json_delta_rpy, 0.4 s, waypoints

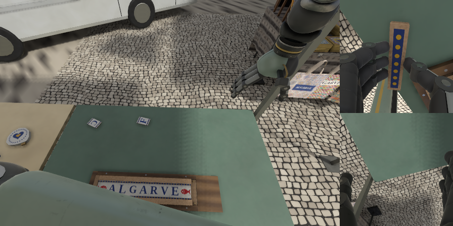R 531 -174 453, 0 0 -100, 0 100 0, 126, tips 0 -75 145, 23 74 147, 0 74 147, -23 74 147. L 93 497 64, -4 1 -100, 95 -32 -4, 18, tips 0 19 145, 23 -18 147, 0 -18 146, -23 -18 146. Base. Head 14 53. Camera 125 20 809, 58 14 -80, 24 -97 0

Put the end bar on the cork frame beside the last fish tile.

{"right": {"position": {"x": 1.0, "y": 0.1, "z": -0.4}, "rotation": {"roll": 0.1, "pitch": 0.0, "yaw": 0.0}}, "left": {"position": {"x": 43.7, "y": -130.1, "z": 5.1}, "rotation": {"roll": 0.0, "pitch": 0.1, "yaw": -14.8}, "grip": 0.03, "thumb": {"thumb_x": 0.0, "thumb_y": -9.0, "thumb_z": -3.0}, "index": {"index_x": 0.0, "index_y": 4.5, "index_z": -1.7}, "middle": {"middle_x": 0.0, "middle_y": 5.0, "middle_z": -2.0}, "ring": {"ring_x": 0.0, "ring_y": 4.8, "ring_z": -1.7}}, "base": {"forward": -0.1, "left": 0.0, "turn_left": 0.0}, "head": {"pan": -0.1, "tilt": 0.0}}
